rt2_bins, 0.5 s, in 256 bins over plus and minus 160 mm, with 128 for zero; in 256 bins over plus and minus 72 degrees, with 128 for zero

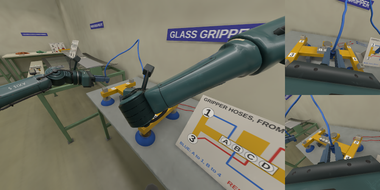R 470 32 309, 95 0 -32, 0 -100 -1, 15. L 599 248 306, 62 -74 -26, -77 -64 -1, 15. Base. Camera 119 7 506, 85 7 -52, 8 -100 0

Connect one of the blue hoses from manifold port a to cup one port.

0 128 128 128 128 128 128 253 128 128 128 128 128 128 254 140 171 121
